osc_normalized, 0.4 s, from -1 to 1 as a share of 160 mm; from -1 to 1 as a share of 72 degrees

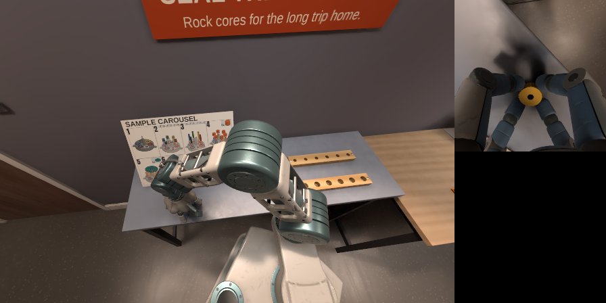R 95 449 20, 0 0 -100, -61 79 0, 29, tips 0 -23 157, 24 0 158, 0 25 157, -24 0 158. Base. Head 31 55. Camera 2 200 715, 49 29 -82, 51 -86 0

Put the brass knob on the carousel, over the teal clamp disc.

[0.055, -0.041, 0.094, 0.000, 0.000, 0.021, 0.86, 0.000, 0.055, -0.026, -0.077, 0.000, -0.044, 0.000, -0.072, -0.042, 0.077, 0.000, -0.044, 0.000, 0.000, 0.000, 0.000, 0.000]
